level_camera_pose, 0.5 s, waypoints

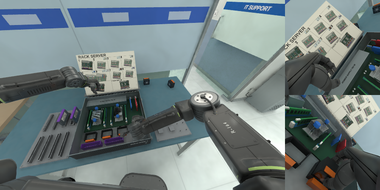R -38 584 295, 9 99 9, -17 -7 98, 31, tips 11 13 104, 19 57 104, 6 57 102, -8 28 56, -18 34 44. L -288 416 439, 0 100 0, -8 0 -100, 18, tips 13 -24 104, 20 -54 105, 6 -55 105, -8 -34 56, -18 -33 50. Base. Camera 634, 0 72 70, 100 0 0
R491646324509599509483493598031t500500500i500500500m500500500r500500500l500500500 L428604360500600500492500400018t500500500i500500500m500500500r500500500l500500500 B500500500

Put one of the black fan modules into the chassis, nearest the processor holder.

R492651325507599507483495598017t507545482i498482494m498483494 Lt500499500i500499501
